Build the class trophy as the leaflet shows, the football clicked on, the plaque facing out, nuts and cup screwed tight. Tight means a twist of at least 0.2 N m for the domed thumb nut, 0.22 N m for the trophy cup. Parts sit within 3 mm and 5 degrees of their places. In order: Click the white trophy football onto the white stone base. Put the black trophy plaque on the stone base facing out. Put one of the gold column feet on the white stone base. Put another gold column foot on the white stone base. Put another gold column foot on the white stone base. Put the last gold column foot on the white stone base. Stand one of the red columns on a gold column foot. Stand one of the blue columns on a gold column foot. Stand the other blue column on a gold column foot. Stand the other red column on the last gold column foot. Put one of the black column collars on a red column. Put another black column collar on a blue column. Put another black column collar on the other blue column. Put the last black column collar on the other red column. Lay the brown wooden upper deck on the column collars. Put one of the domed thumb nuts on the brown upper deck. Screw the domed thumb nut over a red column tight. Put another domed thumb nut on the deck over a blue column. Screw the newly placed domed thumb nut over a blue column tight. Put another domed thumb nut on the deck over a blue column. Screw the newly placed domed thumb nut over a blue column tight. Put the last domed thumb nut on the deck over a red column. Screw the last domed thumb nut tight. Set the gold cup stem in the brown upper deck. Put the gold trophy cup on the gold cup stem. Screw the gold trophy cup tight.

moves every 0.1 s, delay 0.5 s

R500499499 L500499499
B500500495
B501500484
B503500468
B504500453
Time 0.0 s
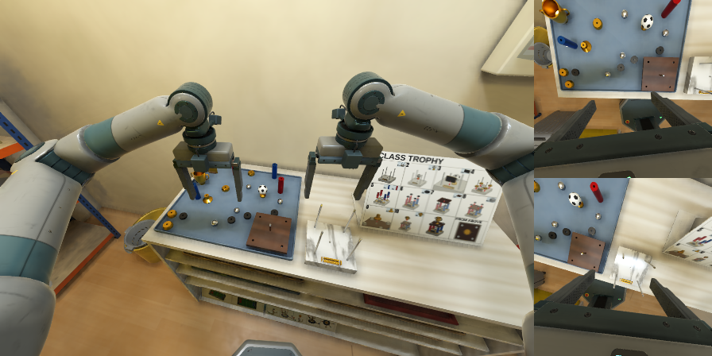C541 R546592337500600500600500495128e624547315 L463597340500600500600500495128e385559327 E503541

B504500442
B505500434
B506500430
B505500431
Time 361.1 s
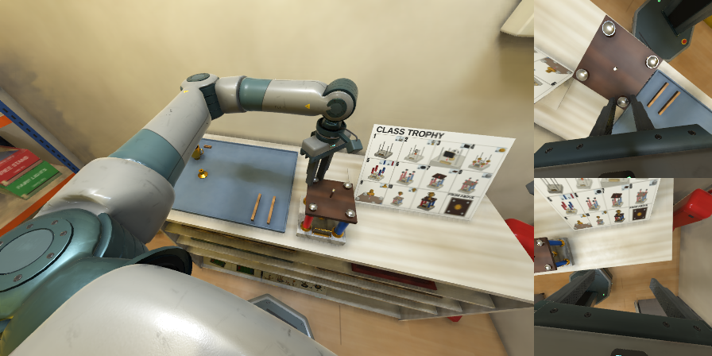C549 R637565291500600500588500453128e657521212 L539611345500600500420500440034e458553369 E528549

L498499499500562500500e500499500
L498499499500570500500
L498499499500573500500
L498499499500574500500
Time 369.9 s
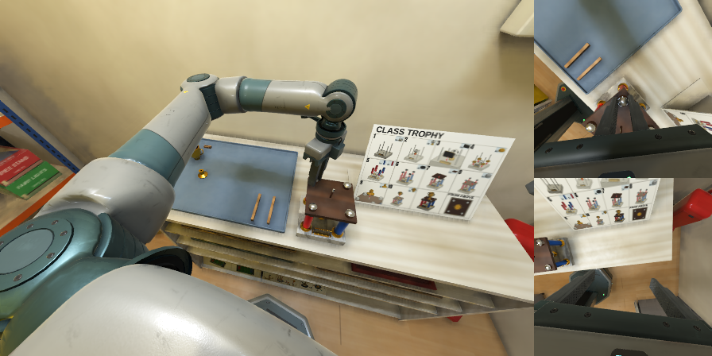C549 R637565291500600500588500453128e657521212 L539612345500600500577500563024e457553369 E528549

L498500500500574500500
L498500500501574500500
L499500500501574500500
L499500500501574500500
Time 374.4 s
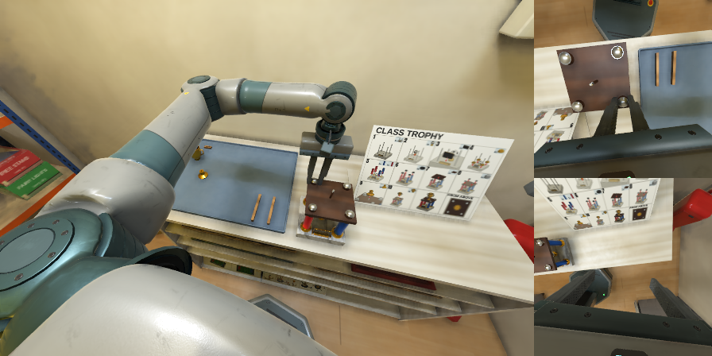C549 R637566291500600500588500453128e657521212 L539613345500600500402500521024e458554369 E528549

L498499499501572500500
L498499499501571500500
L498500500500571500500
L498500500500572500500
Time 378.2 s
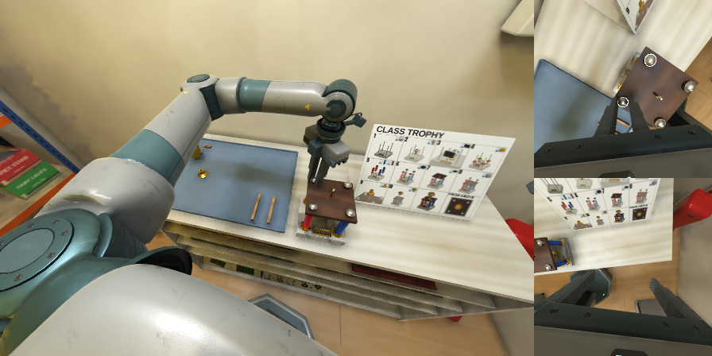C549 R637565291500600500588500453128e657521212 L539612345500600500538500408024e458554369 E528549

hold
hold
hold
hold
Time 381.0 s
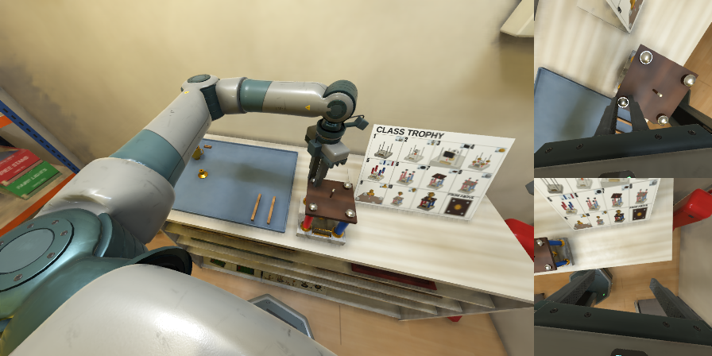C549 R637565291500600500588500453128e657521212 L539612345500600500537500407023e458554369 E528549

hold
hold
hold
L499499500500501500515
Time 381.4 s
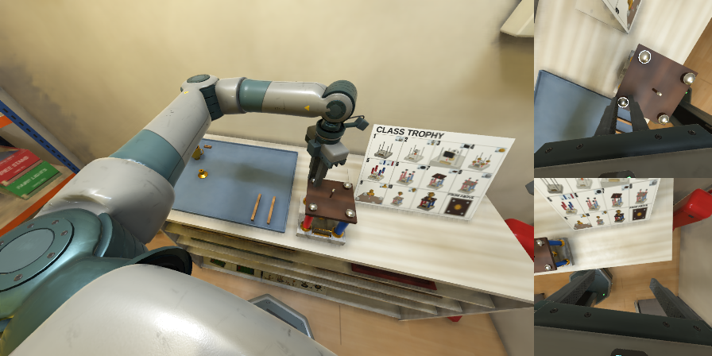C549 R637565291500600500588500453128e657521212 L539612345500600500534500406024e457554369 E528549

L499499500500501500511
hold
hold
hold
L498499499
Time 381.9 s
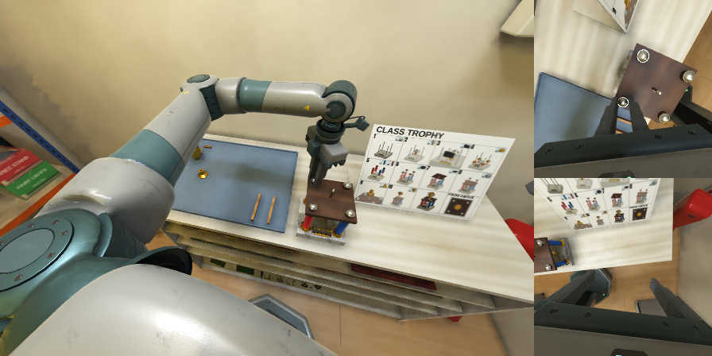C549 R637565291500600500588500453128e657521212 L539612345500600500532500405023e457554369 E528549

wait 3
L499493500
L499485500
L497470500500499500500
L492458501
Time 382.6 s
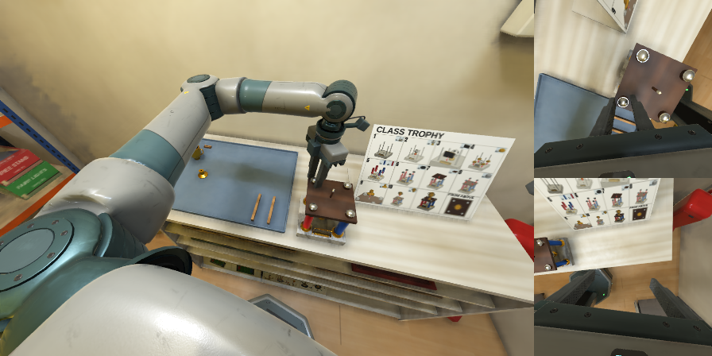C549 R637565291500600500588500453128e657521212 L539612345500600500531500405034e458554369 E528549

L478457506500496500500
L463464512500493500500
L448483518500490500500e448491500
L439501521500489500500e436501498
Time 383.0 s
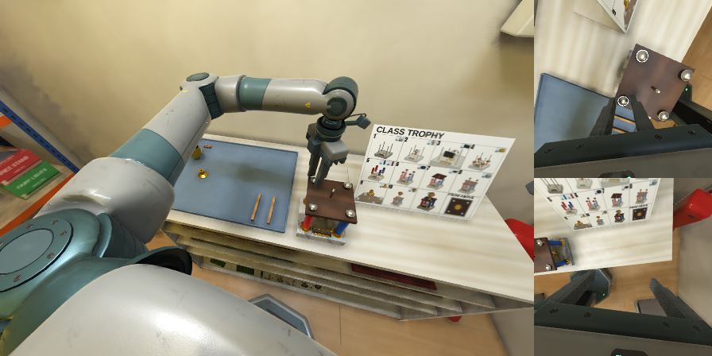C549 R637565291500600500588500453128e657521212 L539610345500600500531500405034e458553369 E528549

L435515523500488500500
L434521523500488500504
L433522523500488501500
L433522523500488501500
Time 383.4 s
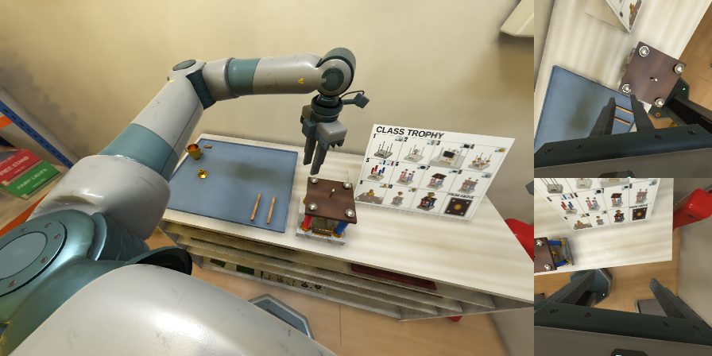C549 R637565291500600500588500453128e657521212 L532597347500600500535500406034e453546369 E528549

L433522523500488501497
L433523523500487500500
L433523523500487500500e436508472
L433523523500487500500
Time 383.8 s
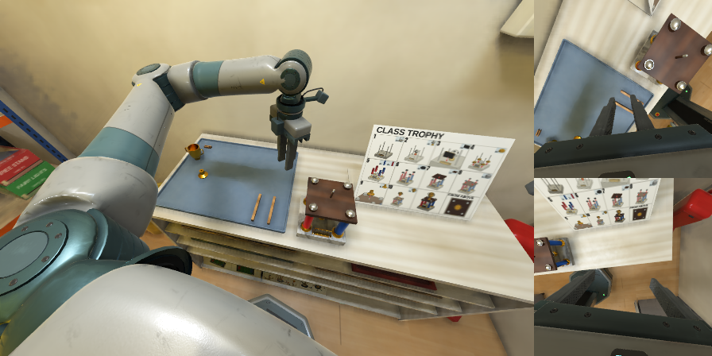C549 R637565291500600500588500453128e658521212 L512602355501600500547500412039e432547368 E528549

L433522523500488500500
L434522523500488500500
L433522523500488501500
L433523523500488501500
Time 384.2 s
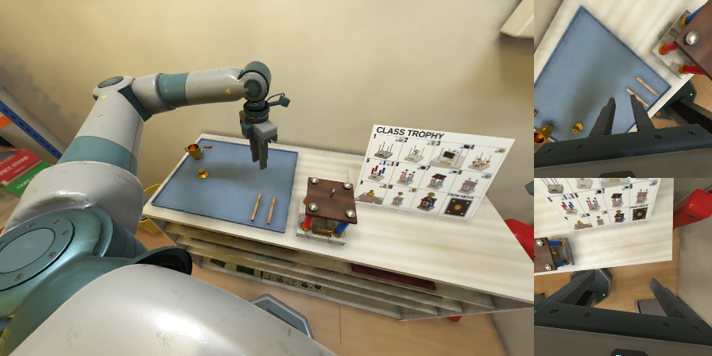C549 R637565291500600500588500453128e658521212 L488610364501600500561500420035e403553359 E528549

L433522523501488501500
L434522523501487500500
L435522522501488500500
L438521521501488500500
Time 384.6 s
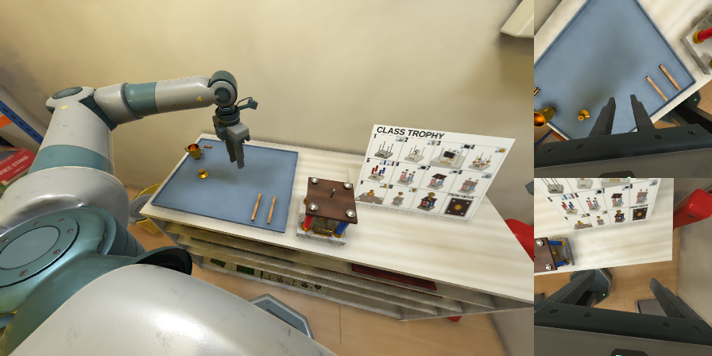C549 R637565291500600500588500453128e658521212 L470616370501600500570499428035e389554351 E528549

L444521519501490501500
L453522516500491501500
L466523512500494501500
L477523507501496500500
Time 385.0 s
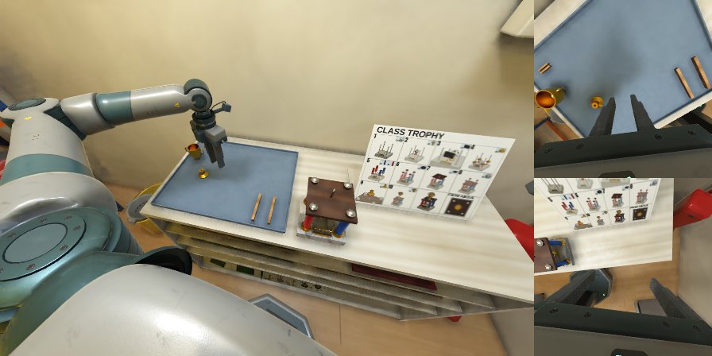C549 R637565291500600500588500453128e658521212 L449624378501600500579499438035e375555339 E528549

L488519503501498500500
L494514501
L498508500
hold
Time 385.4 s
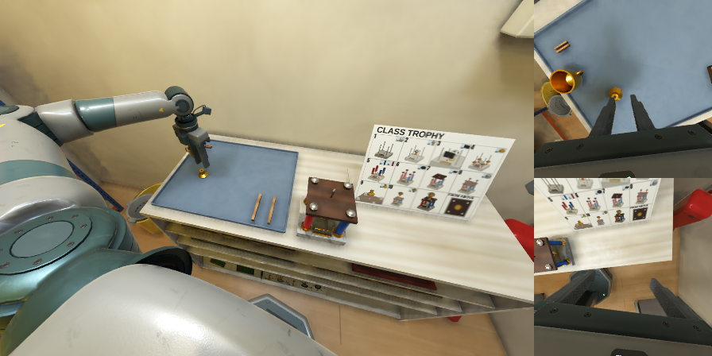C549 R637565292500600500588500453128e658521212 L431631384500600500585499448035e367555331 E528549

hold
hold
hold
hold
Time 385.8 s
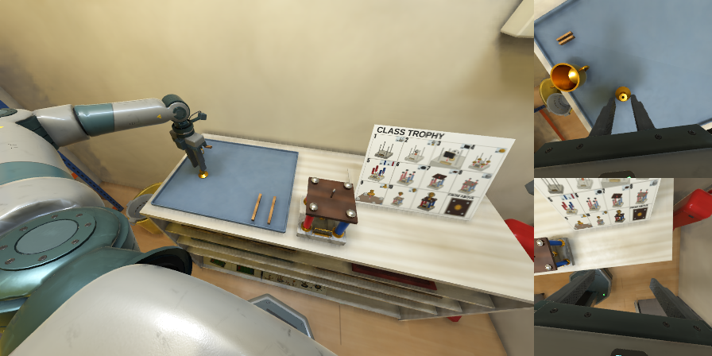C549 R637565292500600500588500453128e658521212 L427638386500600500586500450035e365556329 E528549

hold
L502498499
hold
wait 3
L500506499
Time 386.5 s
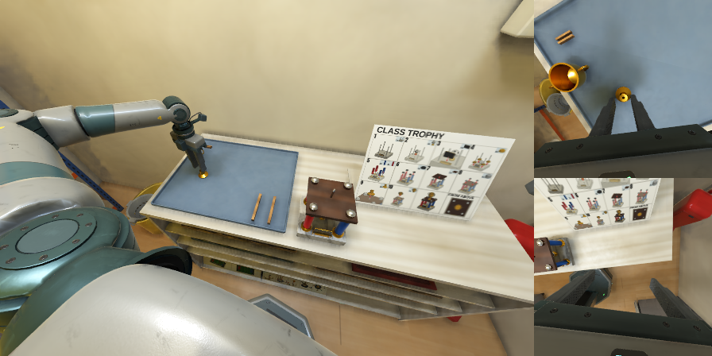C549 R637565292500600500588500453128e658521212 L427638386500600500587500450035e365556329 E528549

L501514499
L501520499
L501520500e505503506
L500515499e504500505
Le503501503
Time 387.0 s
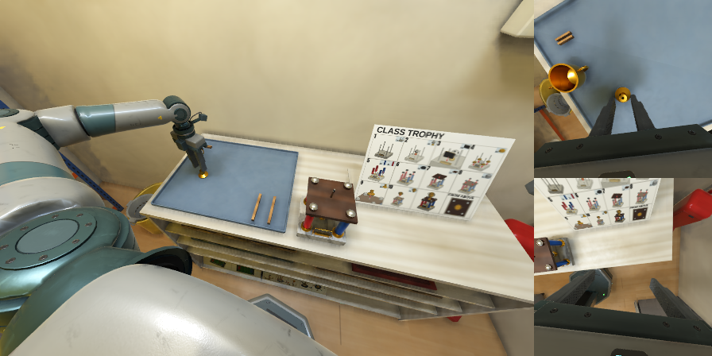C549 R637565292500600500588500453128e658521212 L427638386500600500587500450035e365556329 E528549

L500502499
hold
hold
L500499499500500500464
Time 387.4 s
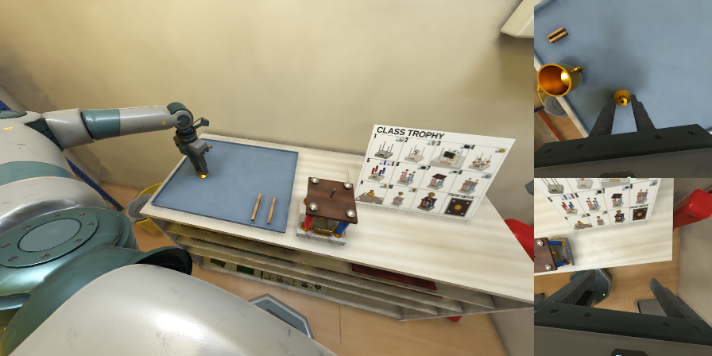C549 R637565292500600500588500453128e658521212 L428644386500600500586500450035e366557330 E528549

hold
hold
L500499499
hold
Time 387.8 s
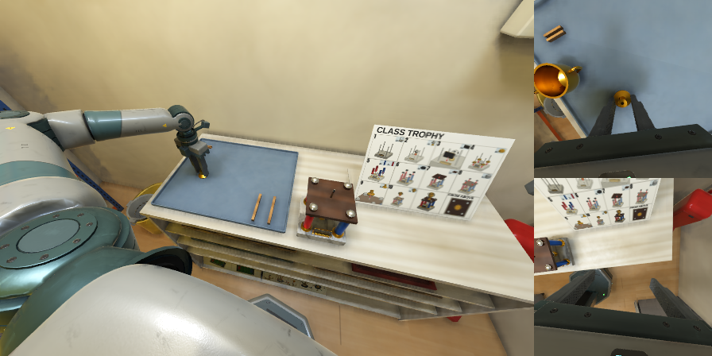C549 R637565291500600500588500453128e658521212 L428646386500600500587500450035e366557330 E528549

hold
L501492499e500505500
L503485498e500504500
L513474493e502501503
L526467488
L542466482
L554469477
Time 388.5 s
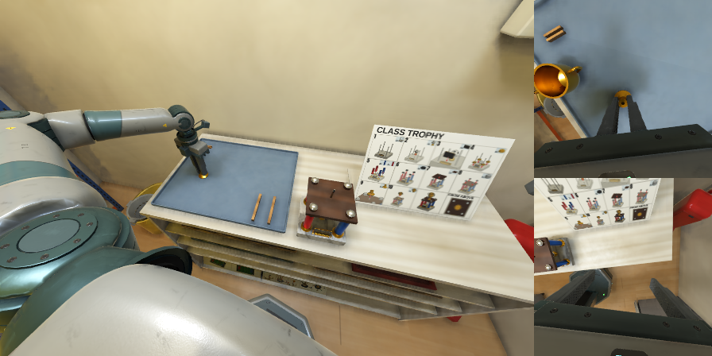C549 R637565292500600500588500453128e658521212 L428646386500600500587500450019e366557330 E528549

L561472473500499500500
L564473472
L565473471e538502535
L565474471e543500537
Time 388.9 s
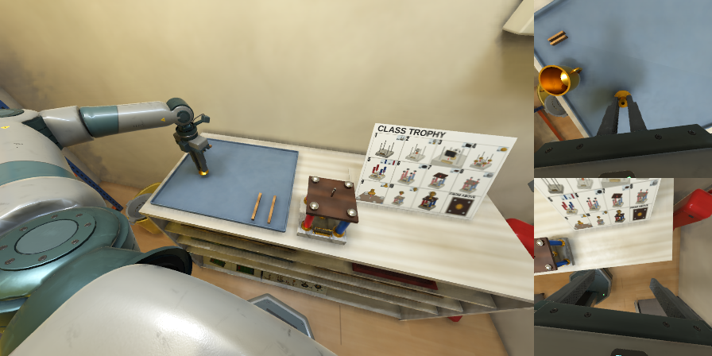C549 R637563291500600500588500453128e658520213 L431638385500600500587500450019e367556330 E528549

L565474471e548497538
L565474471
L565474471
L565474471
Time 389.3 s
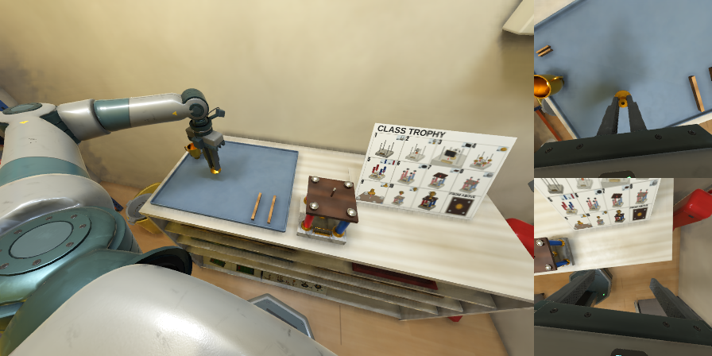C549 R637563292500600500588500453128e658520213 L449629377500600501587501451019e373557338 E528549

L564474471
L564474471499499500500
L565474471e572488528
L565474471
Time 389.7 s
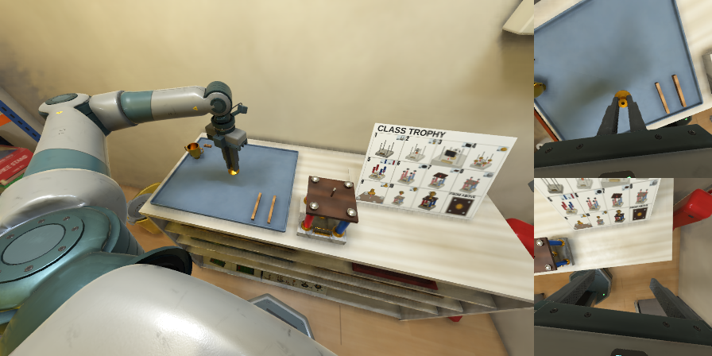C549 R637563291500600500588500453128e658520213 L470620368500600501587500451019e387556349 E528549

L565474471
L564474472
L564474471
L564475472
